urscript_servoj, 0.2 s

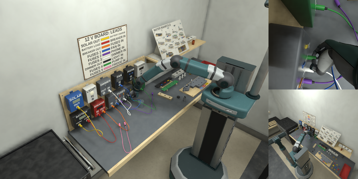R joints 71 72 64 25 143, 304 -675 893, 58 -56 -59, -59 22 -78, 1, tips 11 36 105, 20 57 107, 6 45 63. Torso joints 777. Base. Camera 1275 307 1951, -60 -56 -57, -68 73 0
servoj([1.2350, 1.2536, 1.1192, 0.4329, 2.4996])
rq_move(254)
set_thumb([0.011, 0.036, 0.105])
set_index([0.020, 0.057, 0.107])
set_middle([0.006, 0.045, 0.063])
set_torso([0.777])
set_base([0.000, 0.000, 0.0000])

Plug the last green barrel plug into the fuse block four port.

servoj([1.2354, 1.2574, 1.1123, 0.4056, 2.5254])
rq_move(255)
set_thumb([0.018, 0.049, 0.098])
set_index([0.022, 0.042, 0.097])
set_base([0.000, 0.000, 0.0002])
